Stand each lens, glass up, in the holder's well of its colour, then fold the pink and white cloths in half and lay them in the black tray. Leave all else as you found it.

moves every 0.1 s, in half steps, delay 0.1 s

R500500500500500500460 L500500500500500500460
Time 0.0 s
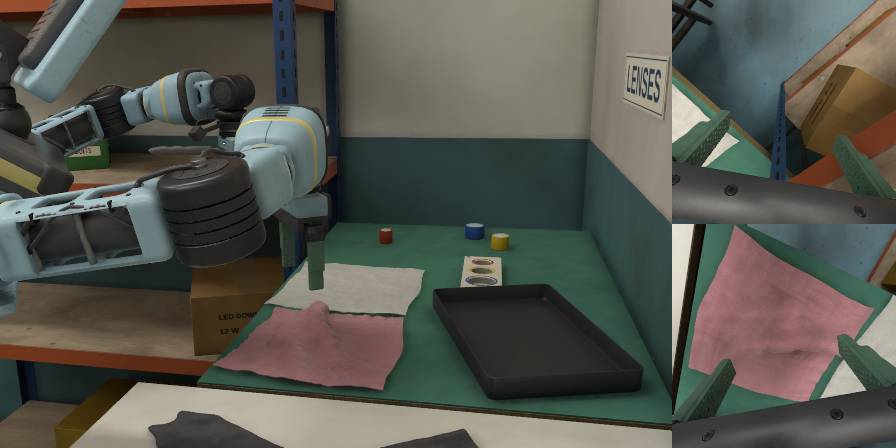C514 R486581501500600500462500592110e468538427 L449574607500600500461500592110e377530633

R509498487500494500460 L491500485500502500460
R524494468500484502460 L475502462500506500460
R539492447498476502500 L460504439500510500460
R550490433498470502500 L451504423500514500470
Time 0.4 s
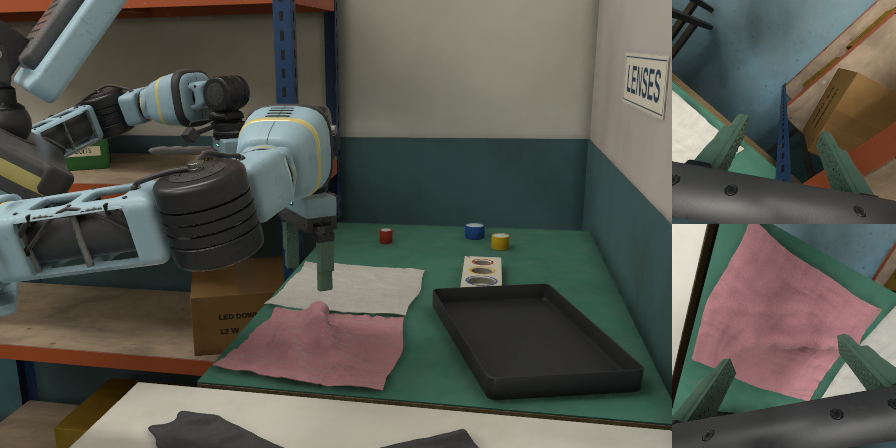C514 R490580497499600500454500589110e467538425 L445574602500600500464500593067e377530634

R557490426498466502500 L446506417500514500500e494492500
R557490426496466504460 L446506415500514500500e502490496
R559490426496466502473 L446508411498514502500e509488491
R559490428496466502500 L450510413498514502500
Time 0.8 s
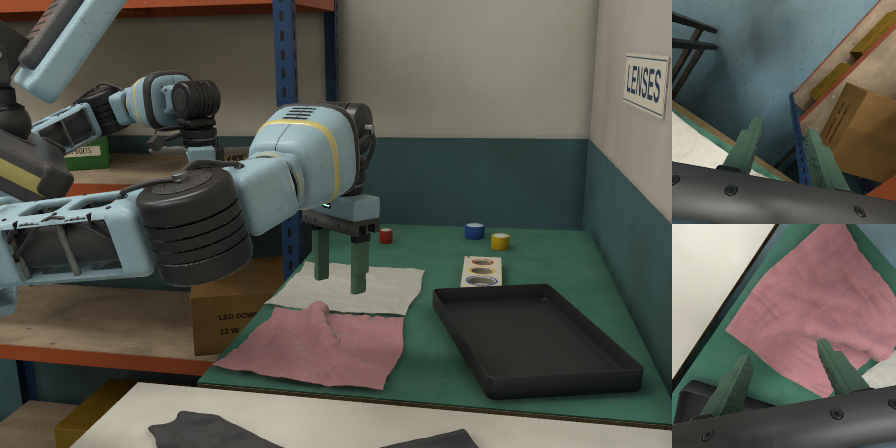C514 R500578483497600498436500577069e465539417 L435575586500600501473499596044e376529634

R561492426496464502500e491494483 L450510411500514502500
R561492426496464502500 L452510413500514500500
R561492426496466500500 L461508426498514500500
R559492428496466500500 L471508448498510502500
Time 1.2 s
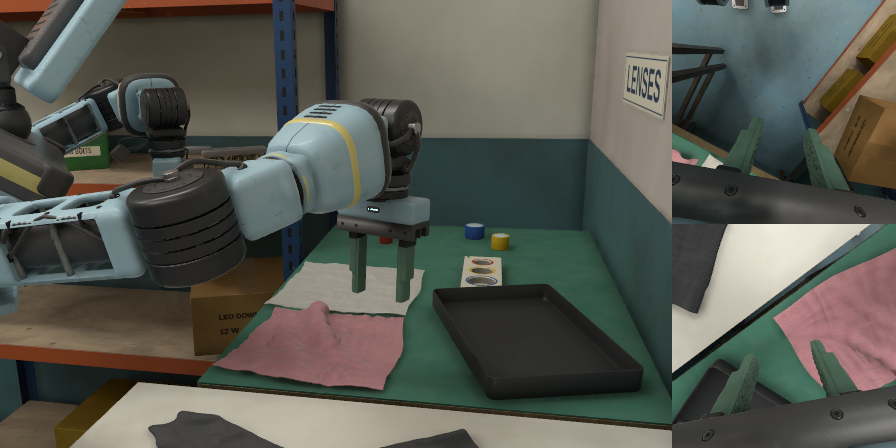C514 R515576464496600495416500555056e464539414 L423578565500600501485499599044e381526630

R552494438496470500500 L484504469
R541496455498478500500 L495502486
R524498474498486500500
R509498491
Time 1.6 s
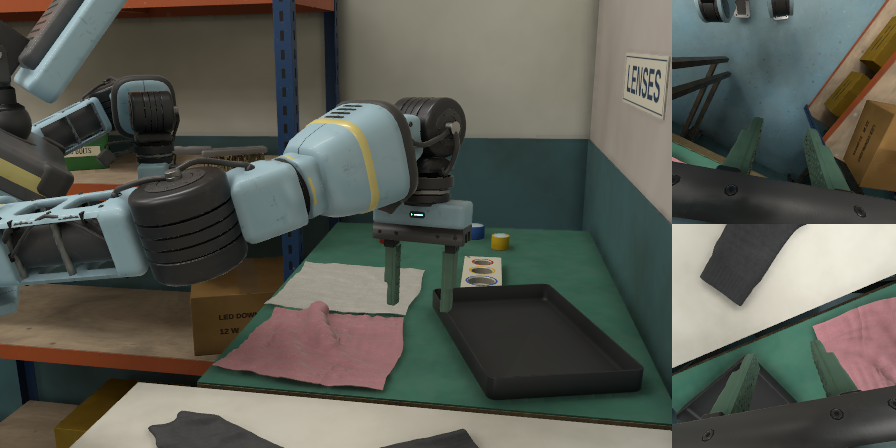C514 R525575452496600493407499538056e464538415 L420578559499600500488500599044e385525627

hold
hold
hold
B501500503
B504499510
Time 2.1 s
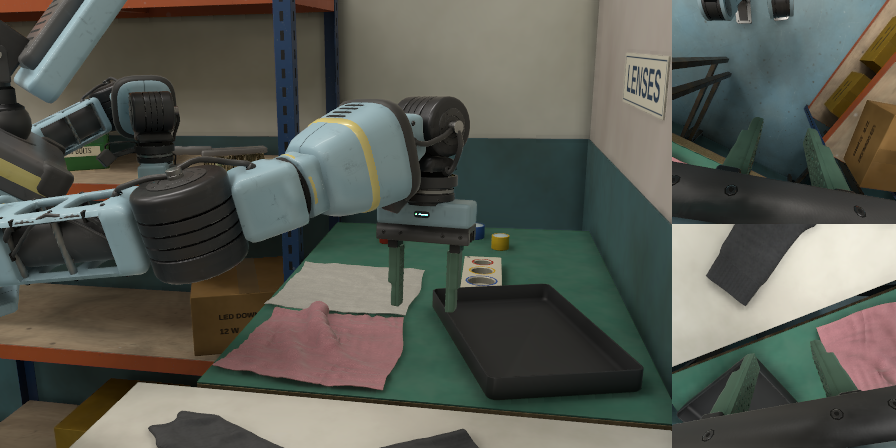C514 R526575451497600492407500536056e464538416 L420579559499600500488500599044e385525627

B508499521
B512498532
B515498541
B519498549
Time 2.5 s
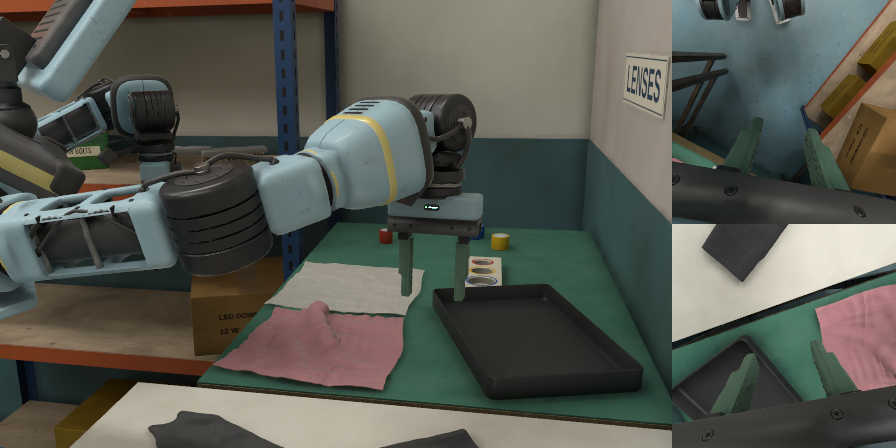C514 R531574463497600492405500531056e472538423 L419578564499600500482500598044e380525630

B522498557
L500500502 B524497565
B526497571
B528497575
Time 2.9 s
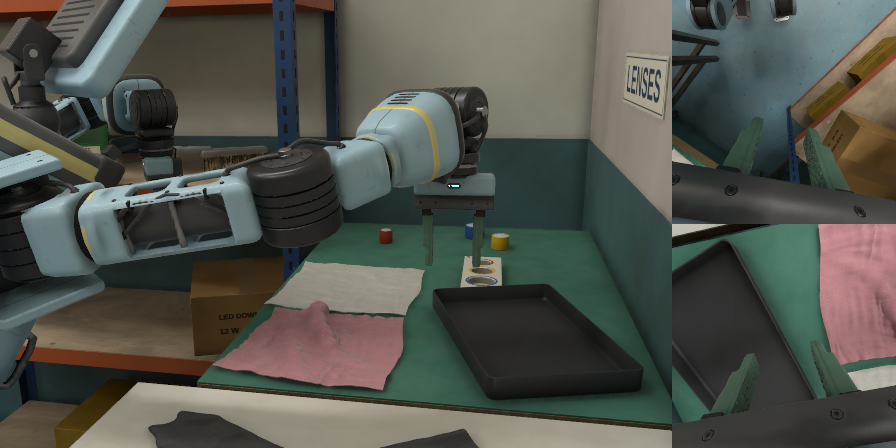C514 R543575498499600491401500514056e491538449 L415578579499600500465500594044e365525637

B529498576
B530498579
B529497579
B529497578
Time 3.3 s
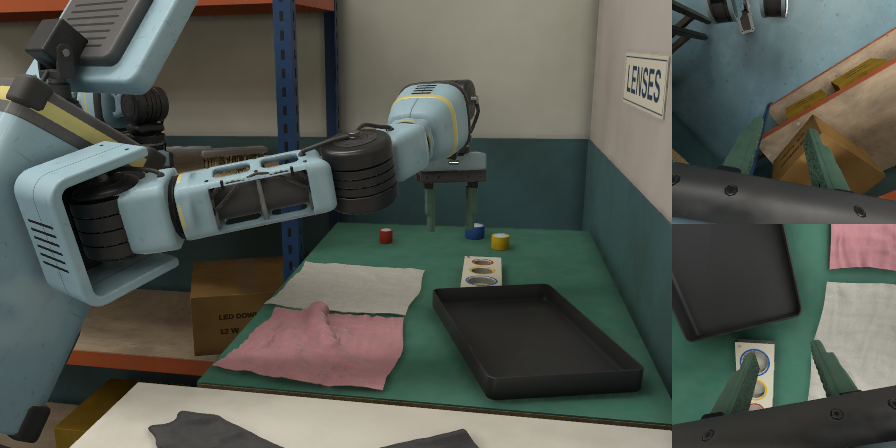C514 R549575542500600491400500494056e510538489 L407578595499600500447500585044e344525642

R500500498 B528498574
B526498571
B524497566
B522497558
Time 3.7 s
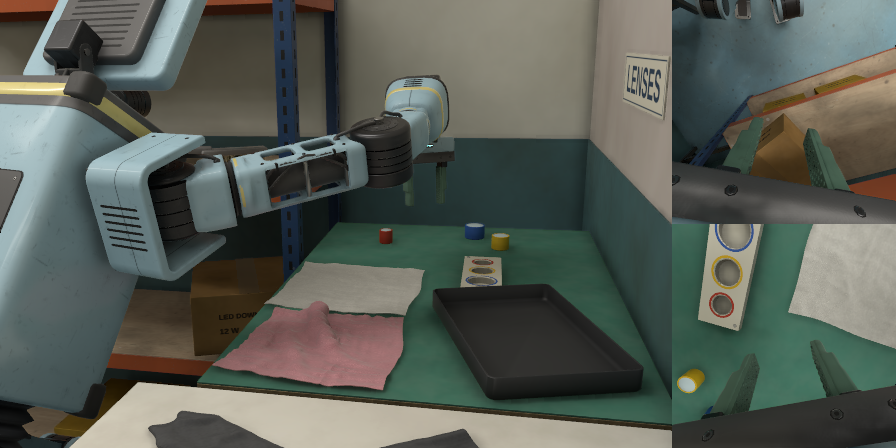C514 R543575598503600491405500468056e519538531 L392578613500600500427500568044e322525642

B519498551
B516498542
B512498533
B508499523
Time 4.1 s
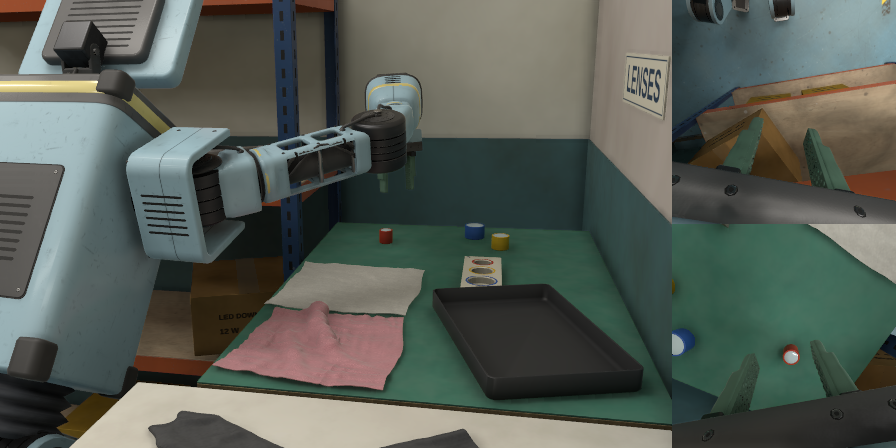C514 R532575631504600492412500453056e519538561 L381579622500600499417500556044e307525640

B504500513
hold
hold
hold
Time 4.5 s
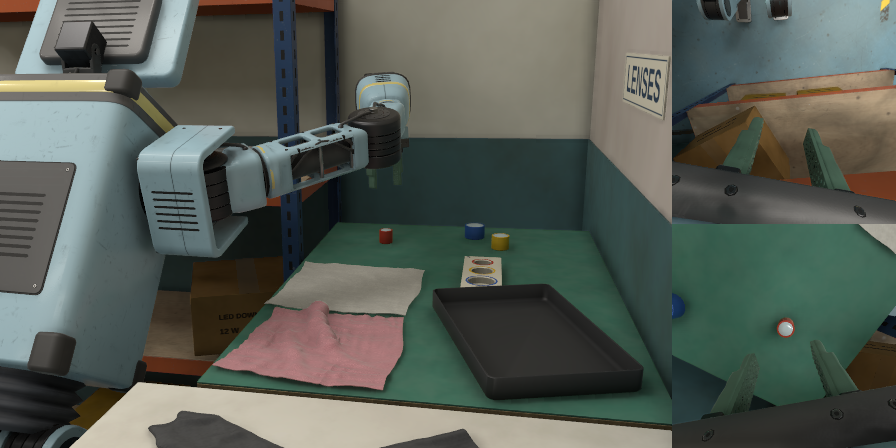C514 R528575640504600492414500449056e518538570 L378578624500600499414500552044e302525638

hold
hold
R500526500
R500556498
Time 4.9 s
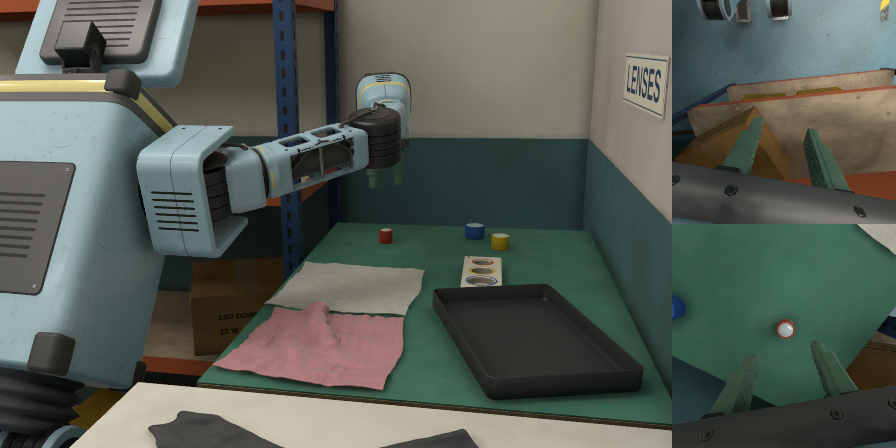C514 R528575640504600492414500449056e518538569 L378578624500600500415500552044e303525638

R502578498
R502586500
R500578500500502500500
R500562500
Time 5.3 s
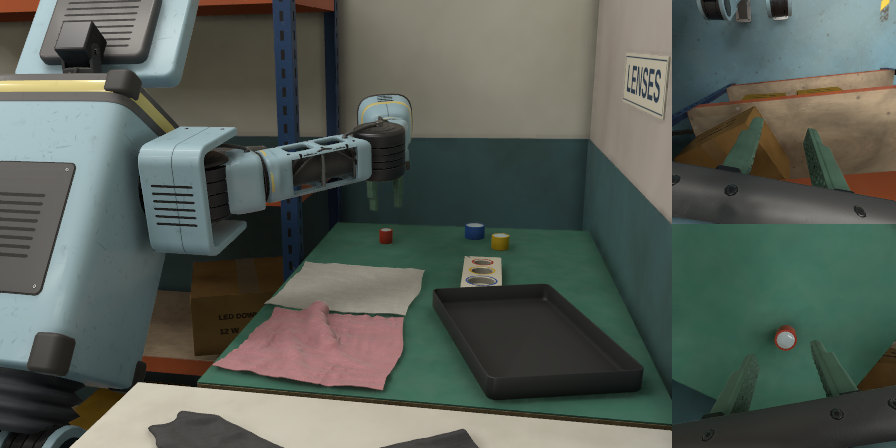C514 R528588640504600492414500449056e520545568 L378578624500600500415500552044e303525638

R500548500e502512498
R500536500502500500466
R500522500
R500510498
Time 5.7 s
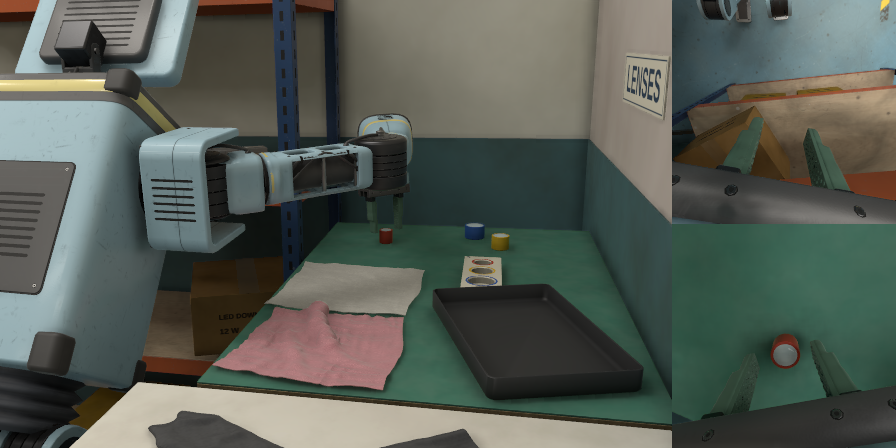C514 R528601640504600493413500450052e521549567 L378578624500600500415500552044e303525638

hold
hold
hold
R500472500
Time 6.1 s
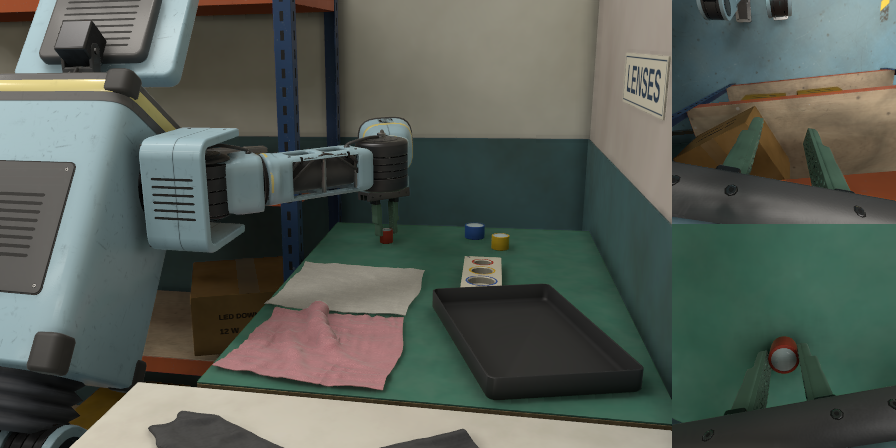C514 R528603640504600493413500450029e521550567 L378578624500600500415500552044e303525638

R506444496500498500490
R520438475500488500500
R539448449498476500500
R554468434498470500500
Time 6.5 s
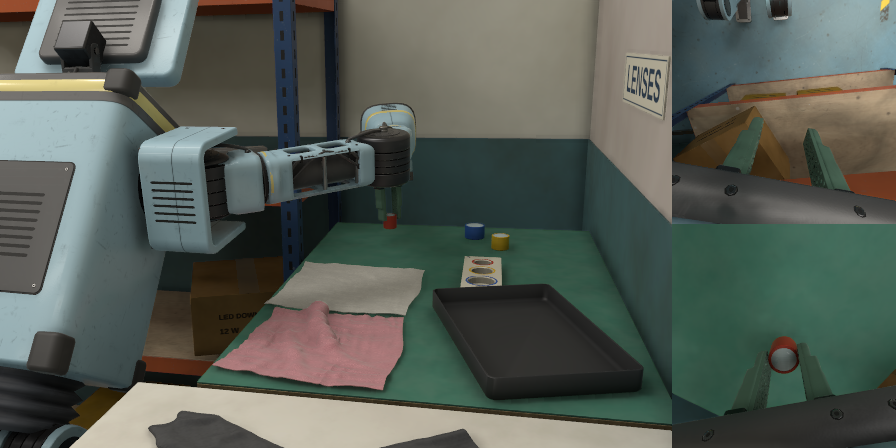C514 R531592636505600493417500445029e522547564 L378578624500600499415500552044e303525638

R559482428500466502500
R559490424500466502500
R559490424500466500500
R559494426500466498500
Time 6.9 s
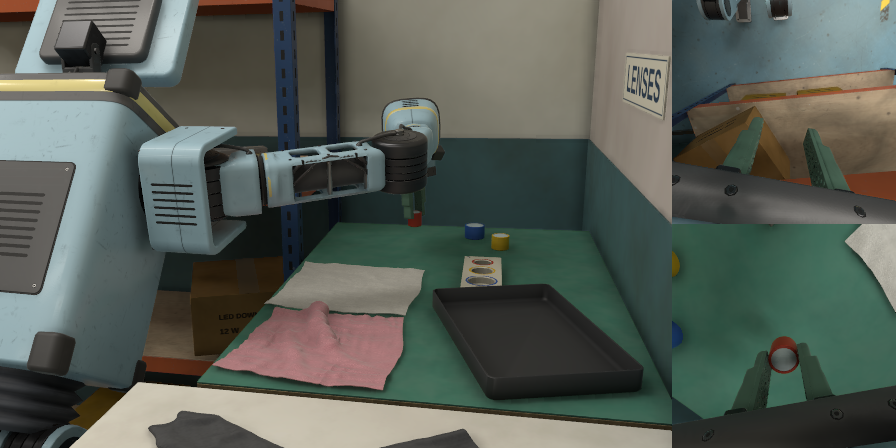C514 R542588622506600494431500428029e527546549 L378578624500600499415500552044e303525638

R559496426500466500500
R559500424498466500500
R559502424498466500500
R559504426500466500500
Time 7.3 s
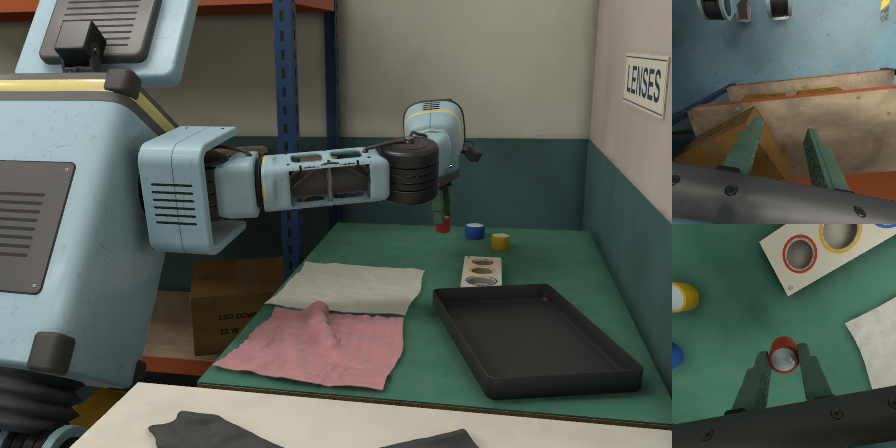C514 R557587603507600496455500411029e530547534 L378578624500600499415500552044e303525638

R559508426500466500500
R554516432500468500500
R544524445500474498500
R528532464500484498500
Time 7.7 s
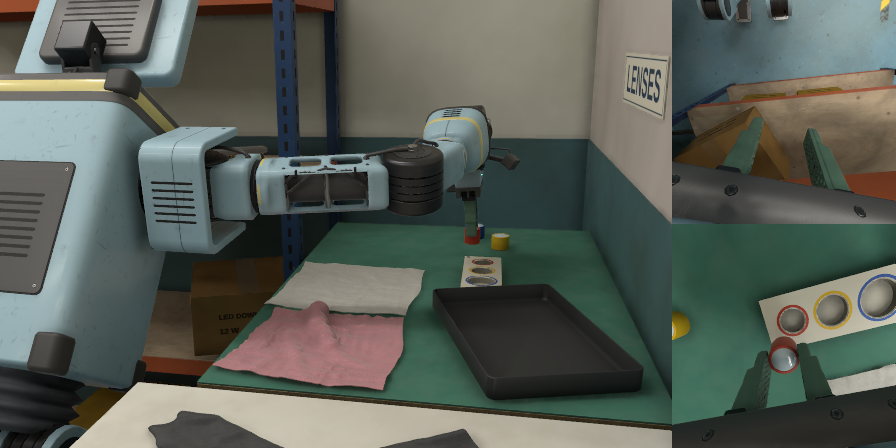C514 R569590588508600498478500402029e530549522 L378578623500600500415500552044e303525638

R513534483500492500500
R504522496
R502508500
hold
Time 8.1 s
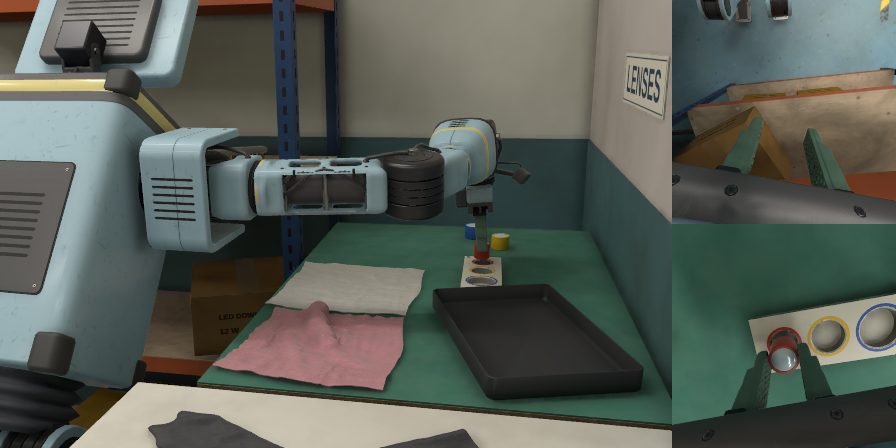C514 R572596584508600499483500401029e530550518 L378578624500600500415500552044e303525638

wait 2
R500504500
R502508498
R502512498
R502512500
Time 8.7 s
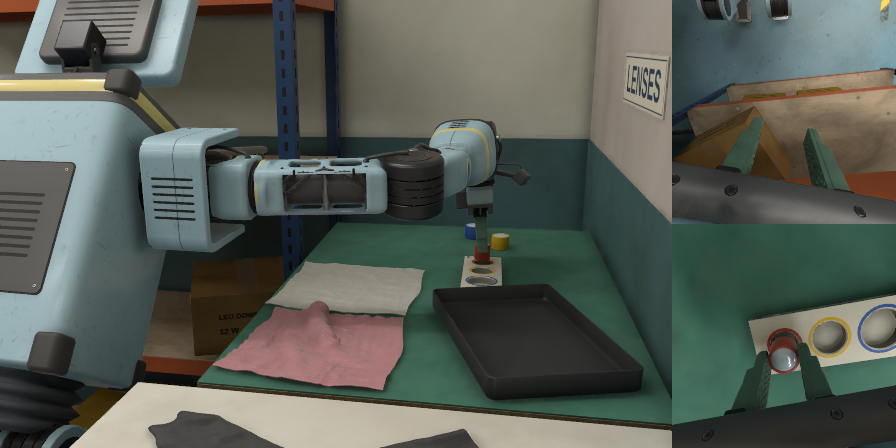C514 R572597584508600499483500401029e530550518 L378578624500600500415500552044e303525638

R500512500
R500510500
R500510500
R500512500
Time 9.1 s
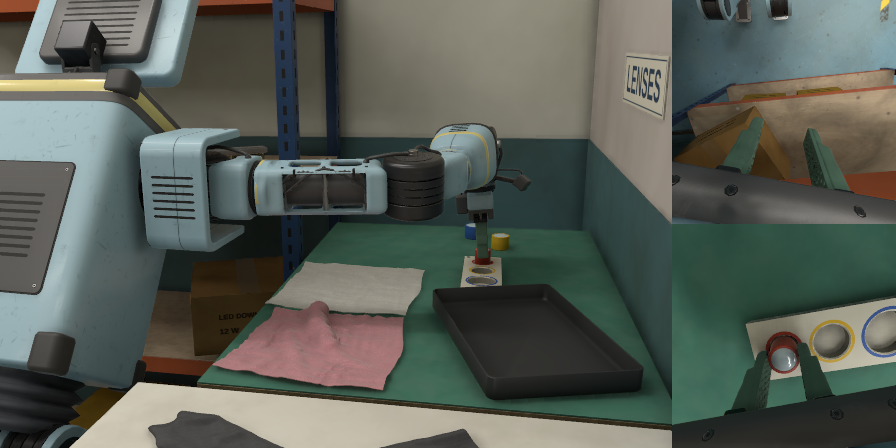C514 R572599584508600499483500401029e530550517 L378578624500600500415500552044e303525638

R500512500
R500510500
R500506500
R500506500
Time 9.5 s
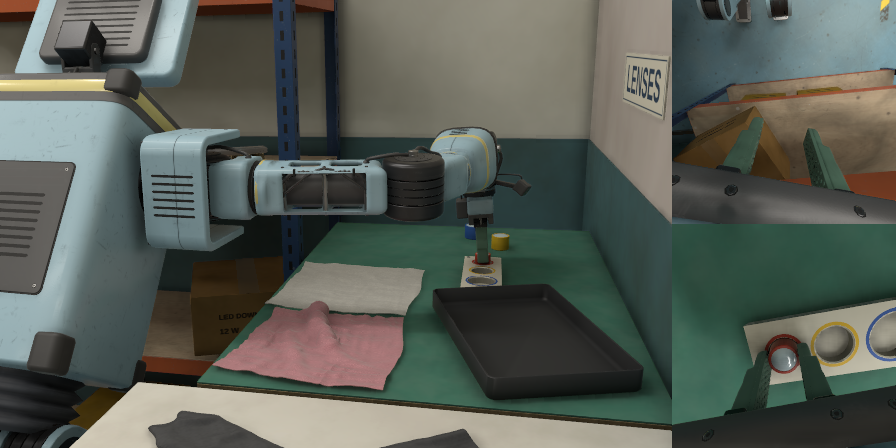C514 R572601584509600499483500401029e530551517 L378578624500600500415500552044e303525638

hold
hold
R500500500
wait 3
R500500500500500500511
hold
hold
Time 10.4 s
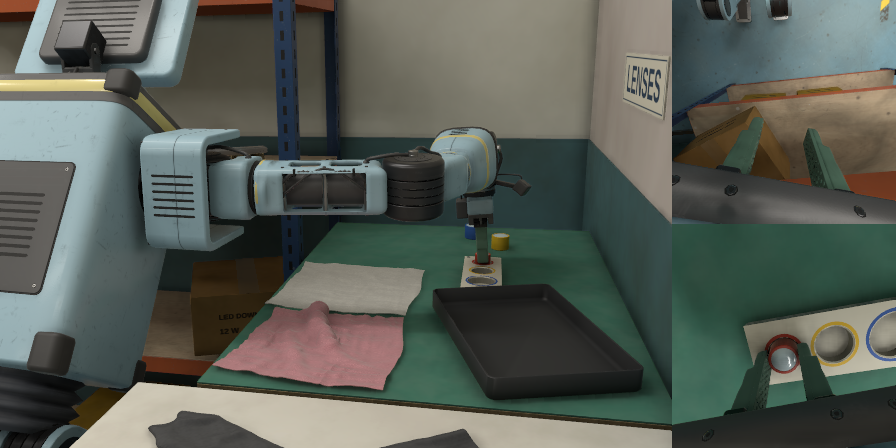C514 R572601584508600499483500401036e530551517 L378578624500600500415500552044e303525638

hold
R500496500
R500474500
R503454508500498498524
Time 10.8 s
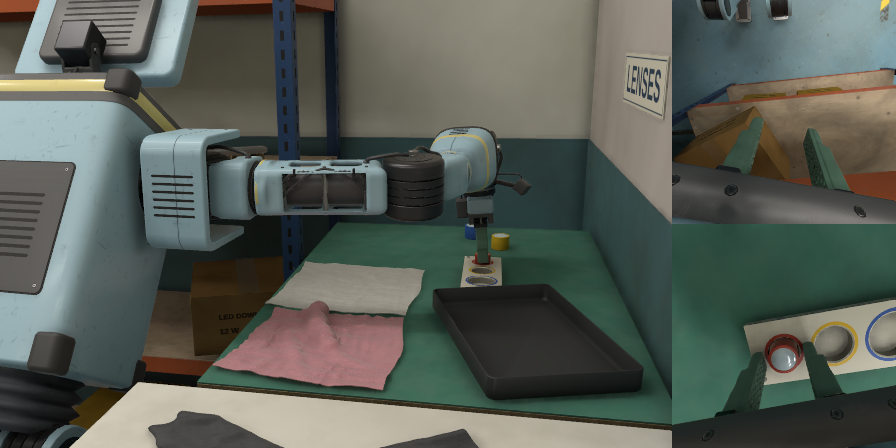C514 R572601584508600499483500401040e530551517 L378578624500600500415500552044e303525638

R514446531498492494500
R526450554497486488500
R535462576499480482500
R540474586499476478500
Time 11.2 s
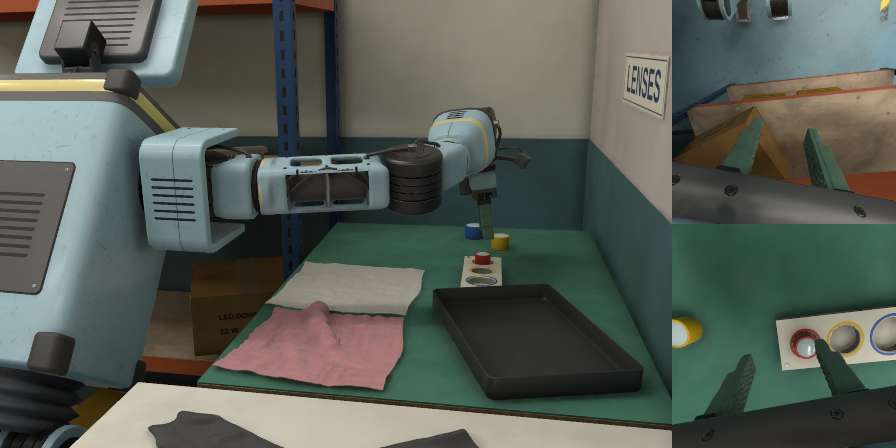C514 R575590590513599498489500401064e530549525 L378578623500600500415500552044e303525638

R540484590501476478500
R542488589501476478500e487486581
R540494586503474478500
R535498580505476478500
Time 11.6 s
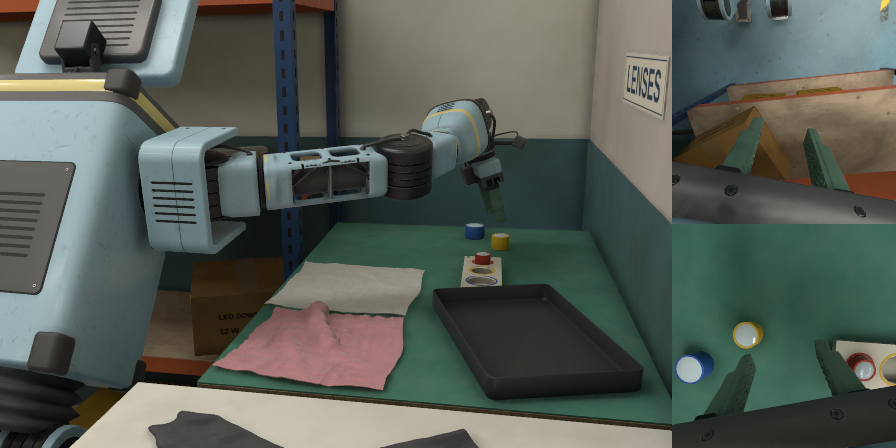C514 R585586612530595503509500400064e529547543 L378578624499600500415500552044e303525638

R528504560503482482500
R519504541503486486500
R509502519
hold
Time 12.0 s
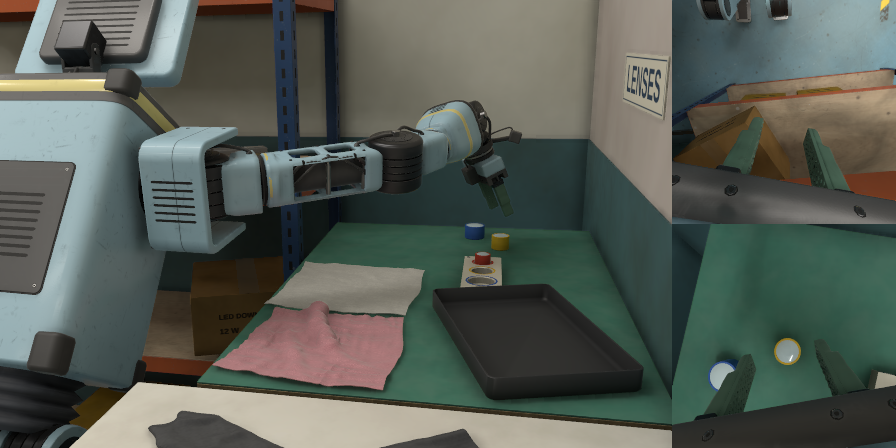C514 R590586623540591509522500402064e526547554 L378578624500600500415500552044e303525638

hold
hold
R500526500
R498550500
R498558500
